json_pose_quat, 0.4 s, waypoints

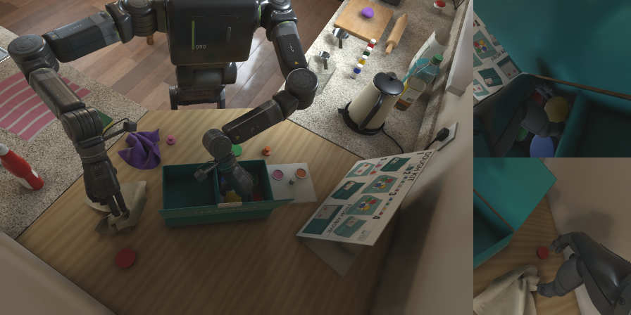R 533 -345 183, 1 1 -100, 98 18 1, 74, tips 15 2 125, 24 91 126, 6 91 125, -10 40 66, -21 39 60. L 551 -8 72, 6 -6 -100, -71 -70 0, 52, tips 16 -10 125, 24 -77 126, 7 -77 126, -10 -43 56, -22 -42 51. Base. Camera 926 -199 988, -49 22 -85, 22 97 12
{"right": {"position": [0.533, -0.345, 0.183], "rotation": [0.001, 0.641, 0.768, 0.005], "gripper": 0.074, "thumb": [0.015, 0.002, 0.125], "index": [0.024, 0.091, 0.126], "middle": [0.006, 0.091, 0.125], "ring": [-0.010, 0.040, 0.066], "little": [-0.021, 0.039, 0.060]}, "left": {"position": [0.551, -0.008, 0.072], "rotation": [0.016, 0.921, -0.387, 0.038], "gripper": 0.052, "thumb": [0.016, -0.010, 0.125], "index": [0.024, -0.077, 0.126], "middle": [0.007, -0.077, 0.126], "ring": [-0.010, -0.043, 0.056], "little": [-0.022, -0.042, 0.051]}, "base": [0.000, 0.000, 0.000]}

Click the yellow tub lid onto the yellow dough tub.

{"right": {"position": [0.533, -0.345, 0.182], "index": [0.024, 0.090, 0.126]}, "left": {"position": [0.551, -0.008, 0.063], "gripper": 0.037, "thumb": [0.016, -0.026, 0.123], "index": [0.023, -0.070, 0.125], "middle": [0.006, -0.069, 0.124], "ring": [-0.010, -0.042, 0.056], "little": [-0.021, -0.042, 0.051]}}
